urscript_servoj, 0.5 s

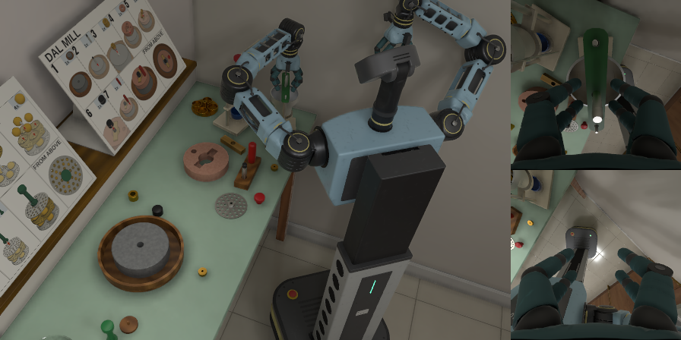R joints 131 48 -84 106 -50 115 -26, 343 -180 420, 0 1 -100, 9 -100 -1, 59, tips 19 -37 131, 19 38 131, -19 38 131, -19 -37 131. L joints 106 30 -93 86 -76 96 -54, 505 112 244, -1 0 -100, -34 -94 0, 39, tips 18 28 131, 19 -28 131, -19 -27 131, -19 27 131. Torso joints 732. Base. Camera -866 666 1386, 64 -22 -73, -27 -96 4
servoj([2.2912, 0.8441, -1.4667, 1.8570, -0.8787, 1.9997, -0.4616]) # right
rq_move(121) # right
set_thumb([0.019, -0.037, 0.131]) # right
set_index([0.019, 0.038, 0.131]) # right
set_middle([-0.019, 0.038, 0.131]) # right
set_ring([-0.019, -0.037, 0.131]) # right
servoj([1.8500, 0.5213, -1.6257, 1.4939, -1.3302, 1.6738, -0.9361]) # left
rq_move(166) # left
set_thumb([0.018, 0.028, 0.131]) # left
set_index([0.019, -0.028, 0.131]) # left
set_middle([-0.019, -0.027, 0.131]) # left
set_ring([-0.019, 0.027, 0.131]) # left
set_torso([0.732])
set_base([0.000, 0.000, 0.0000])

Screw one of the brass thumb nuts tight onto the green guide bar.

servoj([2.2981, 0.5873, -1.6588, 1.7029, -0.9369, 1.7837, -0.4747]) # right
rq_move(158) # right
set_thumb([0.019, -0.029, 0.131]) # right
set_index([0.019, 0.029, 0.131]) # right
set_middle([-0.019, 0.028, 0.131]) # right
set_ring([-0.019, -0.028, 0.131]) # right
servoj([1.9787, 0.4853, -1.5947, 1.3959, -1.2503, 1.7842, -0.9727]) # left
rq_move(165) # left
set_thumb([0.018, 0.027, 0.131]) # left
set_base([0.000, 0.000, -0.0002])
